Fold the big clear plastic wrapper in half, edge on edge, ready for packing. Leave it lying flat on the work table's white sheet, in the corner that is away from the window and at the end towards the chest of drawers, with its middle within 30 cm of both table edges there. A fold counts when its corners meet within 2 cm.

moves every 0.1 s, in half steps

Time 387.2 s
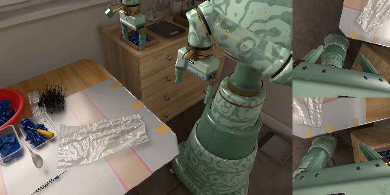C542 R485599446499600499439500580110e504516511 L535602373501600500440501580110e596563337

hold
R498500496500494500500 L501498499
R497500489500486500496 L501498496500500500497
R496500478500472500500 L502498491499500501500
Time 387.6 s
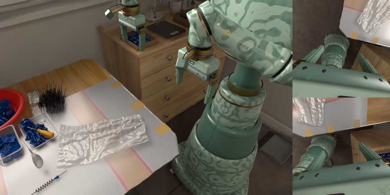C542 R485599444499600499433500575106e504518510 L535602372501600500440501580107e596563337

R493500466500456500496 L505496488499500501496
R488498459500446500500 L506496484499500501500
R487498455500440500497 L506496481497500503496
R486500453500438500500 L507494477
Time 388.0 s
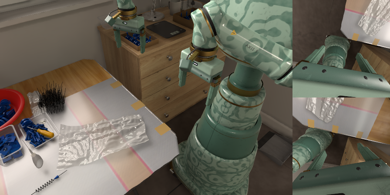C542 R482599435500600499408500540099e503526504 L537601368499600499440501580099e598563335

R486500453500438500496 L509494476497500503494
R486500453500438500500 L510494471497500503500
R488500451500438500497 L511492467497500503495
R488500451499438501500 L511490464497500506500
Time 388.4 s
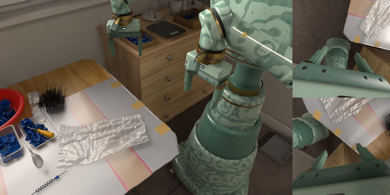C542 R479599424500600499400500493092e500534495 L539600362496600497440500580088e601563330

R486500453499438501496 L510492466497500506494
R488500454500438500500 L511492467496500504500
R488498454500438500497 L513492465497500503495
R486498453500438500500e494522454 L513492465497500503500
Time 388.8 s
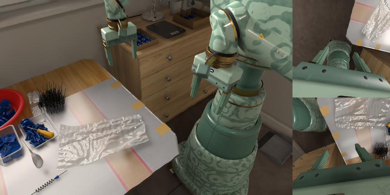C542 R476599414500600500415500447085e497539485 L541598354493600495440500580077e606562325

R486500453500438500496 L511492467496500504494
R488500454499438501500 L511492467496500504500
R488500454499438501497 L513492465497500503496
R485500454500438500500 L511492467497500503500
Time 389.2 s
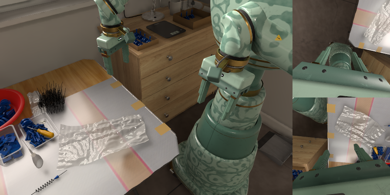C542 R473599403500600500449500414078e496543474 L544596346490599492440500580067e611560320

R486500453500438500496 L510492471497500503496
R486498453499438501500 L510492474497500503500
R488498454499438501497 L507494477497500503500
R488500457500440500500 L506496481497500503500
